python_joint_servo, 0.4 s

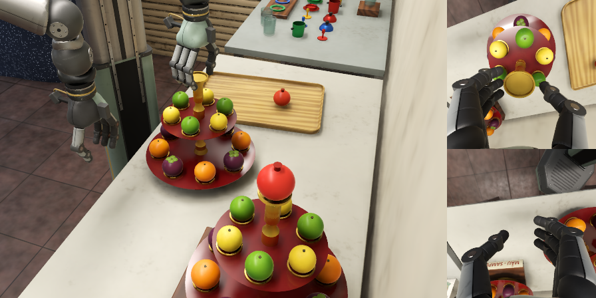R joints 99 55 -123 120 -65 -8 28, 419 -285 984, -1 0 -100, -54 84 1, 44, tips 0 -31 145, 23 29 146, 0 30 146, -23 29 146. L joints 106 11 -109 112 -69 8 114, 423 -1 1086, 1 -1 -100, -25 97 -1, 63, tips 0 41 145, 23 -39 146, 0 -40 147, -23 -39 146. Torso joints 886. Base. Camera 1198 -473 1585, -63 45 -63, 58 82 0
right.servo_j([1.725, 0.962, -2.144, 2.088, -1.136, -0.134, 0.497])
right.gripper.move(0.044)
right.move_thumb(0.000, -0.031, 0.145)
right.move_index(0.023, 0.029, 0.146)
right.move_middle(0.000, 0.030, 0.146)
right.move_ring(-0.023, 0.029, 0.146)
left.servo_j([1.854, 0.192, -1.897, 1.956, -1.211, 0.147, 1.998])
left.gripper.move(0.063)
left.move_thumb(0.000, 0.041, 0.145)
left.move_index(0.023, -0.039, 0.146)
left.move_middle(0.000, -0.040, 0.147)
left.move_ring(-0.023, -0.039, 0.146)
torso.move(0.886)
base.move(0.000, 0.000, 0.000)

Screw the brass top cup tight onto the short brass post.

right.move_middle(0.000, 0.031, 0.146)
left.servo_j([1.819, 0.199, -1.858, 1.951, -1.258, 0.128, 2.795])
left.gripper.move(0.056)
left.move_thumb(0.000, 0.036, 0.145)
left.move_index(0.023, -0.034, 0.146)
left.move_middle(0.000, -0.035, 0.147)
left.move_ring(-0.023, -0.034, 0.146)
